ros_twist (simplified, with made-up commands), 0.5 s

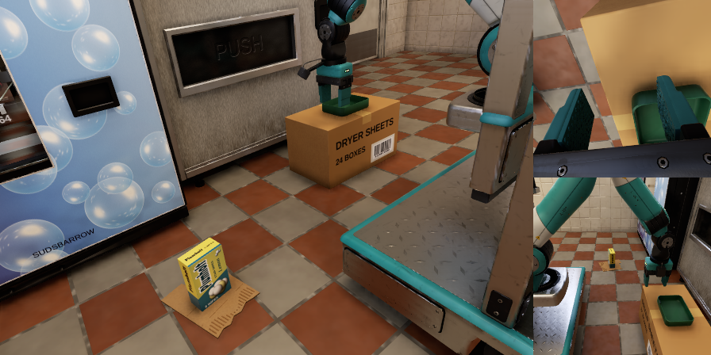R 653 -53 270, 0 0 -100, 100 0 0, 64. Camera -39 659 564, 74 -47 -48, -59 -80 -11

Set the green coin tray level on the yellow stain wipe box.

twist: {linear: {x: 0.003, y: -0.034, z: -0.006}, angular: {x: 0.00, y: 0.00, z: 0.00}}
gripper: {position: 0.027}
